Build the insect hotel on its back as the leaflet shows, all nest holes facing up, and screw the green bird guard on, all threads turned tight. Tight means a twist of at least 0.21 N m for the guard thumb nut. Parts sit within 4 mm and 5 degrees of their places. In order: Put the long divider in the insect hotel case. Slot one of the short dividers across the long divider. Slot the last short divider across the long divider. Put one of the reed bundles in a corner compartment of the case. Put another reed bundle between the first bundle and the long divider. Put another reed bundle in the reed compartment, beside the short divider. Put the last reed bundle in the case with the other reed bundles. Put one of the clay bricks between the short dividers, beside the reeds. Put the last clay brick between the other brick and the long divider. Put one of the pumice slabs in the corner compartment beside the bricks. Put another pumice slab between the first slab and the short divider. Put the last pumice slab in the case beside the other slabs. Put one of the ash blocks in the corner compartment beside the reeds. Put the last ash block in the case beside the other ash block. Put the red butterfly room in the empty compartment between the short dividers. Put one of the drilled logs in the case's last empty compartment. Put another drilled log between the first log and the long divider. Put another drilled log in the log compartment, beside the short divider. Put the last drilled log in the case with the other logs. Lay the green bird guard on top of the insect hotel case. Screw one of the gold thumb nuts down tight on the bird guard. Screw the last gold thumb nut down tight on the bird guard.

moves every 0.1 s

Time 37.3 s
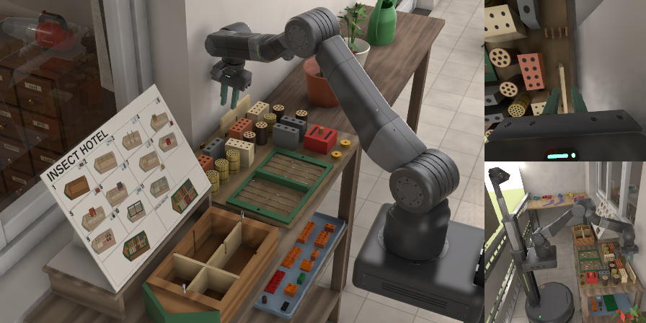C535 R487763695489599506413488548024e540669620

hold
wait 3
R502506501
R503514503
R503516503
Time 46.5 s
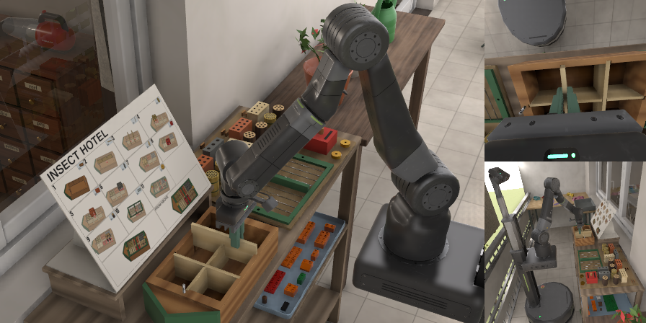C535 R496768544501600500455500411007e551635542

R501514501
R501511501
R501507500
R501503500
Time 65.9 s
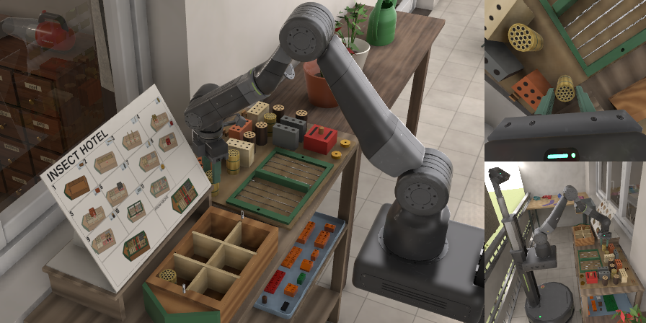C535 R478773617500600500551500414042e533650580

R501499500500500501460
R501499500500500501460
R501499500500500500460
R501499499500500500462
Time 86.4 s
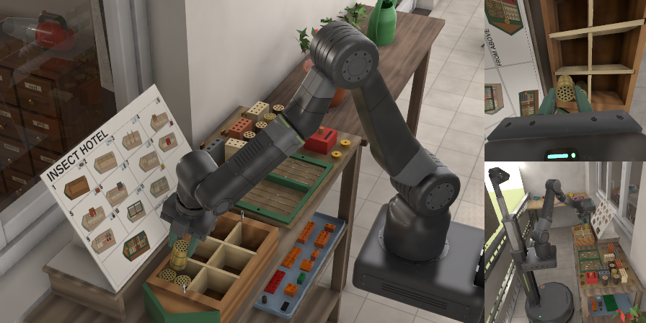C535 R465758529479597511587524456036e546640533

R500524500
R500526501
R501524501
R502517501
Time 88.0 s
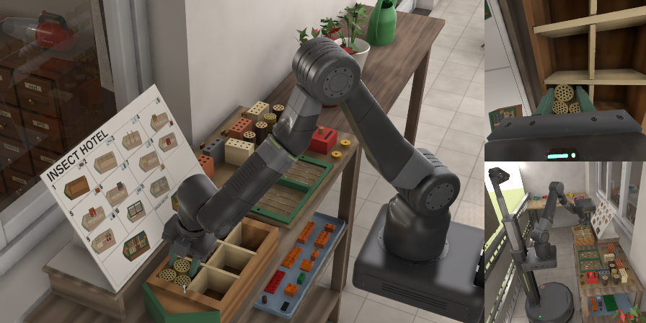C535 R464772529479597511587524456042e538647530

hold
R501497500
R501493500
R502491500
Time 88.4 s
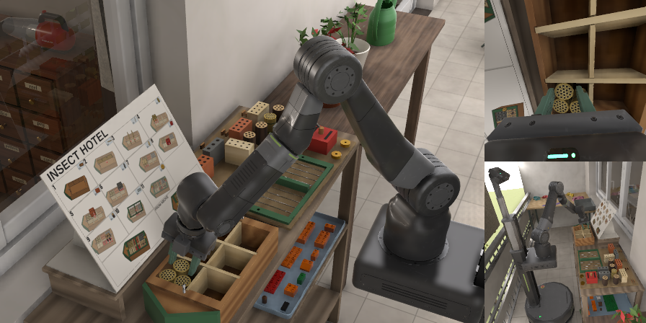C535 R464770529479597511587524456042e539646531

R502490501
R501492501
hold
hold
hold
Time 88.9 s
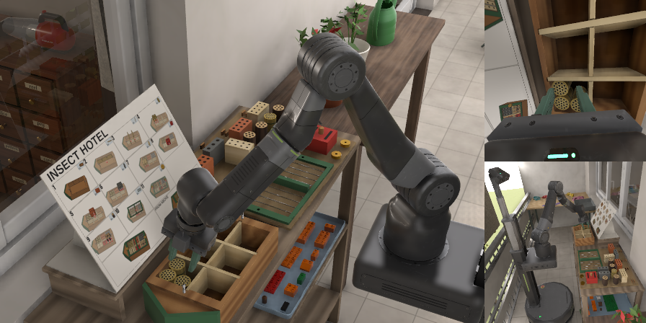C535 R464768529479597511587524456042e540645531

R501486501
R503475504500501500505
R510476519499503500500
R516484535498505499500
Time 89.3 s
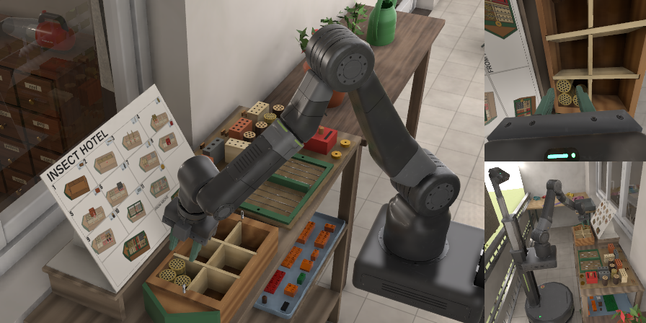C535 R466761532479597511586524454047e545640535

R519491544498506499500
R520497547498506499500
R521499547498507499500
R522500547498507499500
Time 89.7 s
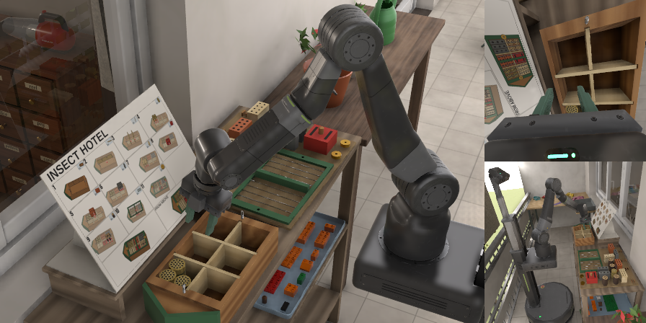C535 R474758552481598509581521445047e550636545

R522500548498507499500
R521500548498507498500
R521499548498507498500
R521499547499507499500
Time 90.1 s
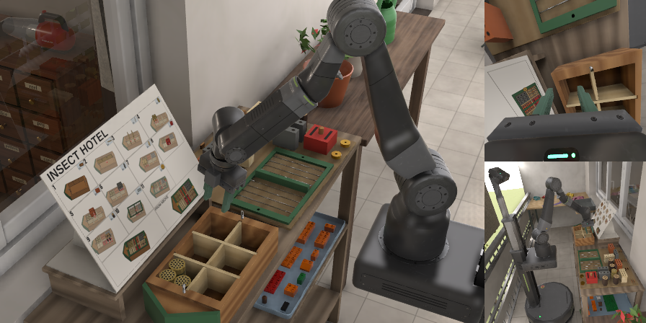C535 R484759573485599507575516436047e554633555

R521499547499507499500
R521499547498507498500
R520500548498507498500
R519500548499507499500
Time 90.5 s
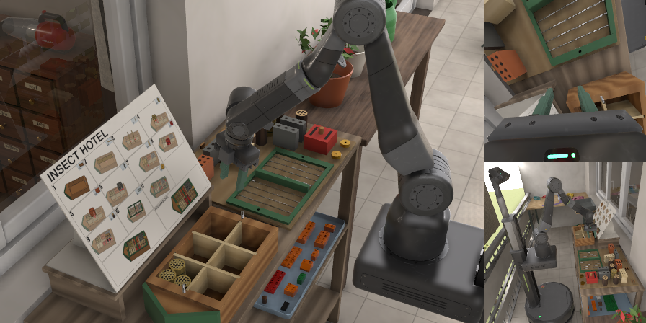C535 R493759594487599506568513428047e557632564

R519500548499507498500
R518499548499507498500
R516499549499507498500
R515499549499507498500
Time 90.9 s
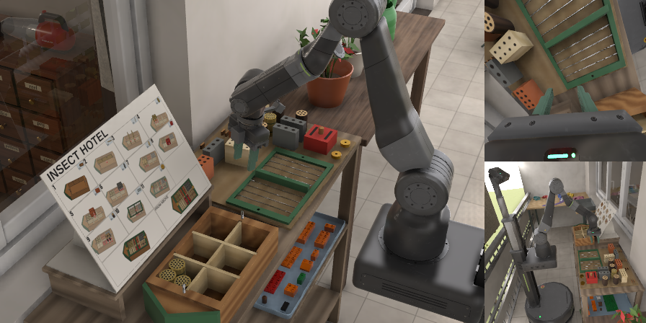C535 R500759616490599504560509421047e557633574

R514500549499507499500
R513500549499507499500
R513499549499507498500
R512499549500507498500
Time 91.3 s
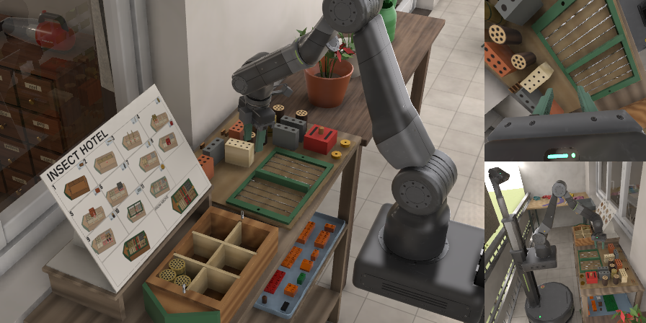C535 R506759635492600503553506415047e556637586

R512499549500507498500
R513499549499507498500
R513500549499507498500
R512500549500507498500
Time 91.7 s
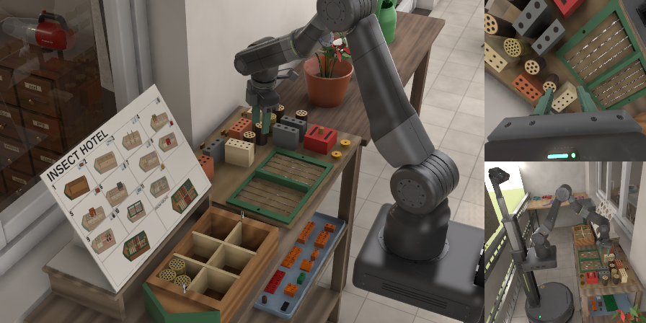C535 R512759660496600501542503409047e555642599

R512499549500507498500
R512499549499507498500
R512500549499507499500
R512503546500507499500
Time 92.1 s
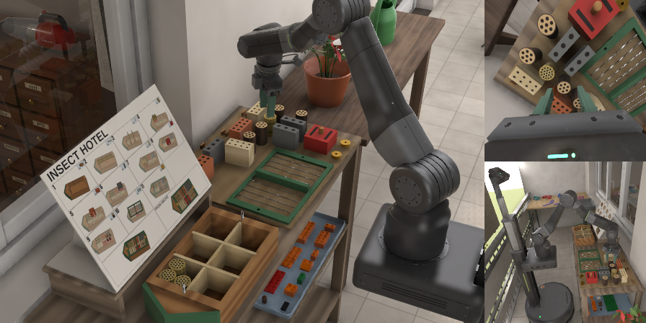C535 R517759682499600500532500405047e555651612

R509510532500505499500
R505517517500503499500
R502512506
R500503501501500500500
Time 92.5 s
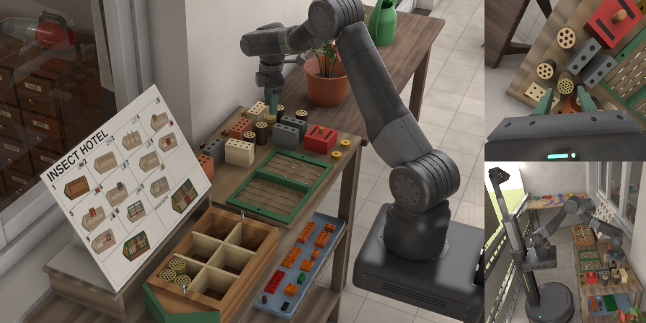C535 R520764692500600499527499404047e553658620

hold
R500499498
hold
hold
R500499498
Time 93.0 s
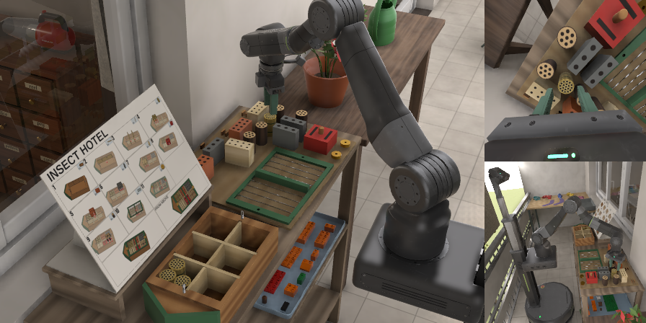C535 R519764692500600500528500404047e553658620

R500499497
R500499497
hold
hold
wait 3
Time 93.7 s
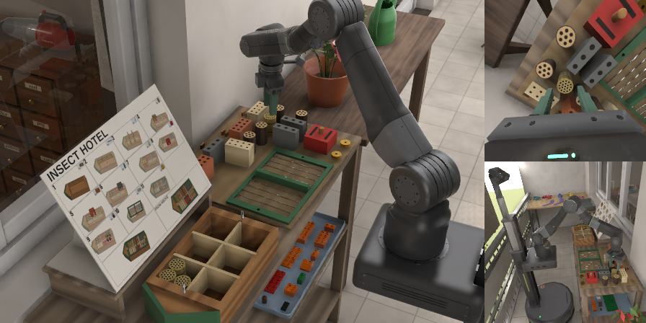C535 R519764691500600500528500404047e553658620

R501508498
R501516499
R500518499
R500514499
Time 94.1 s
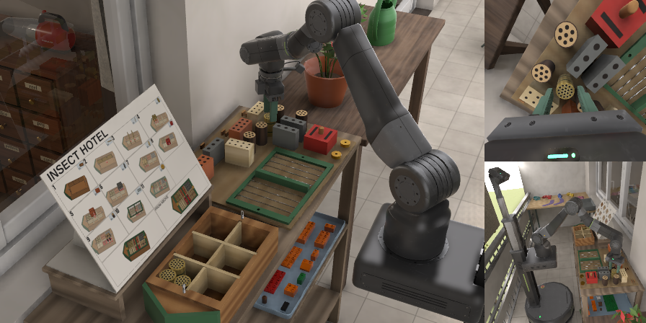C535 R519771691500600499528499404047e552660622

R500507498
R501502499
R501499499
R501499499500500500460
R500499499500500500460
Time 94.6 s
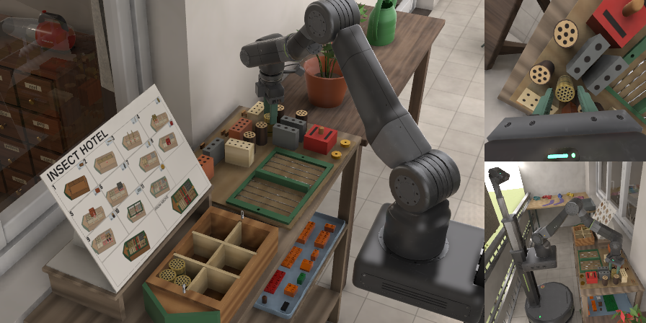C535 R519772691500600500528500404047e552661622

R500499499500500500460
hold
hold
R501499498501500500490
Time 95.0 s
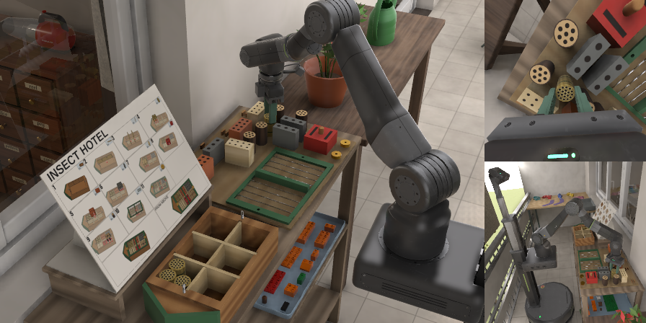C535 R519772691500600500528500404036e551661622

R501499499501500500490
R500499499500500500490
R500499499
hold
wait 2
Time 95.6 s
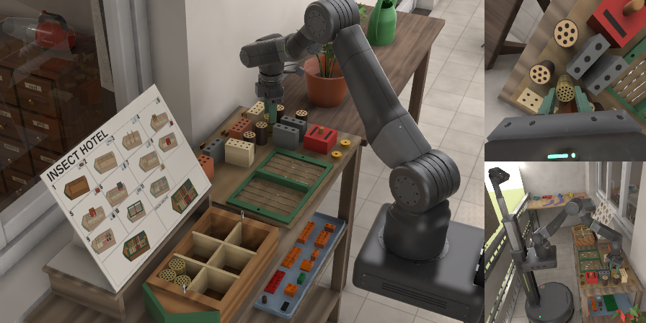C535 R519772691500600500528500404036e551661622

hold
R500486499
R500471499
R501457498
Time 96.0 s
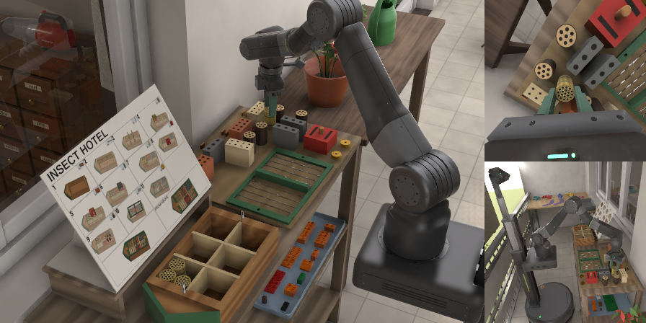C535 R519764691500600500528500404036e553658620

R501451497
R498451490
R494458480
R490474465
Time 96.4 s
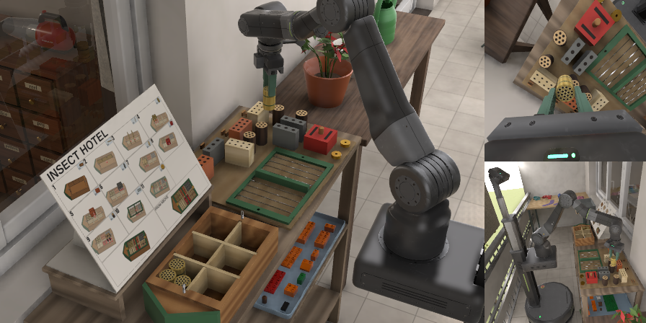C535 R517745685500600500528500404036e557649612

R487490453
R486498448
R486499448
R486499448
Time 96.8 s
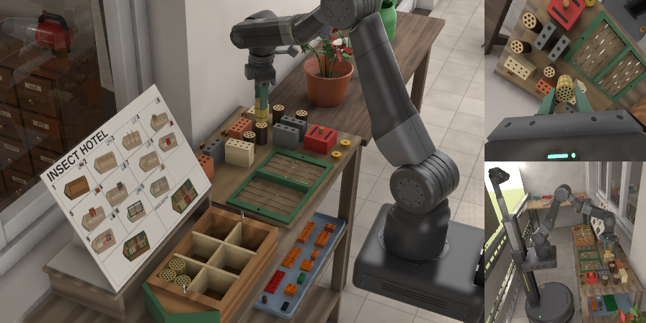C535 R511744663500600500527500404036e558641599

R486499448500499500500
R486499448
R486499449
R486499449
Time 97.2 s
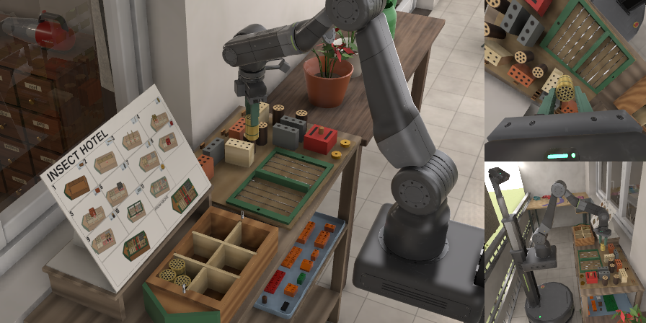C535 R504744641500600501528501404036e558636586

R486499449
R486499449
R486499449499499501500
R486500448
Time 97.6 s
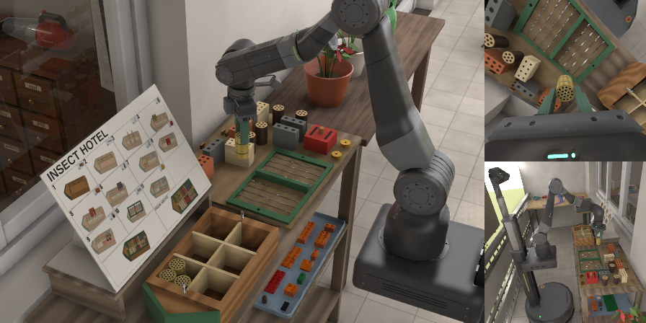C535 R497744618500600500529500404036e559633575

R486499448
R486499449
R487500449
R486499449
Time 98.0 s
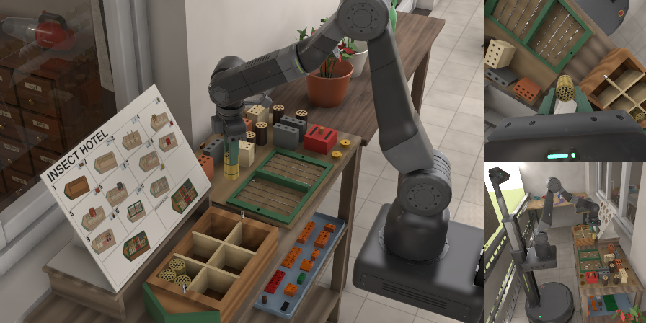C535 R491744596500600500529500404036e559631566

R486499449499499500500
R487499449
R487499450
R486499450
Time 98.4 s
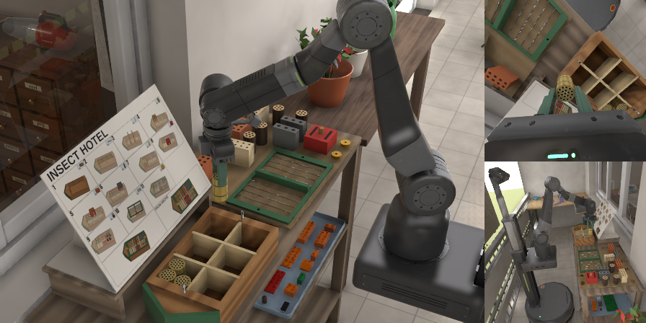C535 R485744576500600500530500405036e558631557

R486500449
R486500449
R486499450500499500500
R486499450
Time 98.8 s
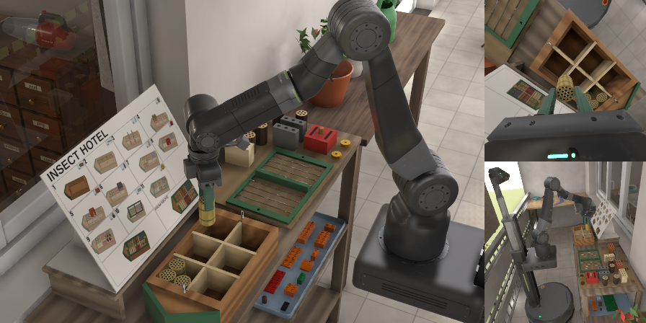C535 R477744551500600501531501405036e554633549

R486499450
R487499450
R488501453
R491508465
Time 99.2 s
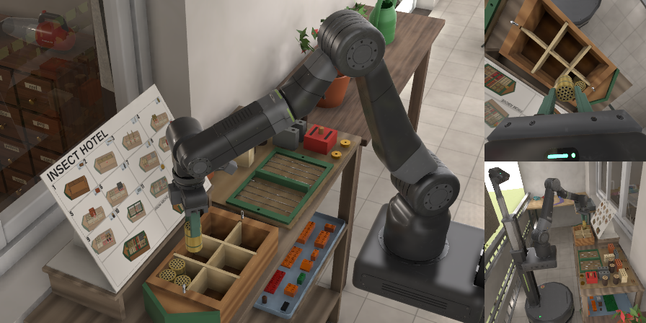C535 R471745529500600501531501405036e550637539

R494515479
R498519491
R501519498
R501511500
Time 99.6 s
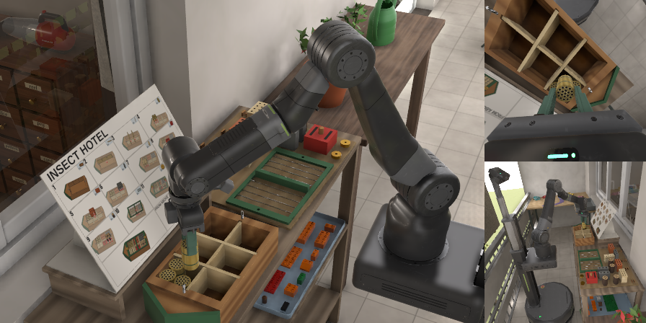C535 R470753525500600500531500405036e545640535

hold
hold
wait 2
R502499501
R502499503
